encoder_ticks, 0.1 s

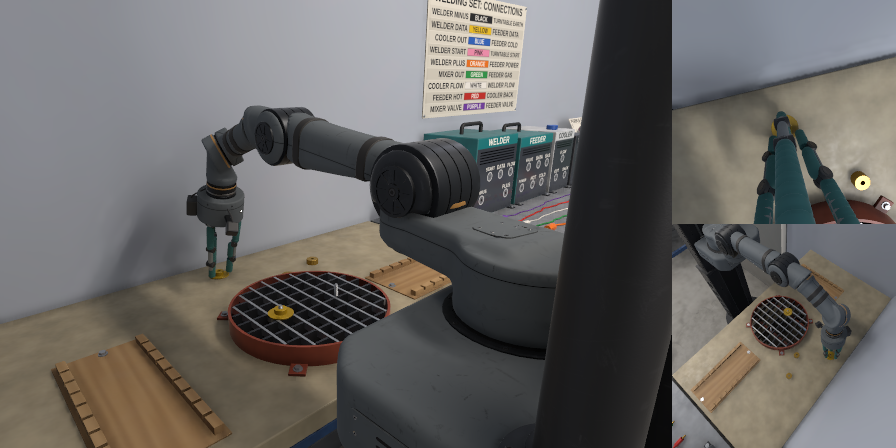R joints 12 -12 76 34 -18 63 -47, 813 -43 26, 28 -2 -96, 47 -87 15, 36. Torso joints 792. Base. Camera -121 408 440, 71 -63 -30, -67 -75 -1
2186,1915,2909,2439,1840,2765,1518,36,792,0,0,2048

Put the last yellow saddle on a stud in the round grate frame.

2187,1914,2913,2441,1842,2758,1521,36,792,0,0,2048
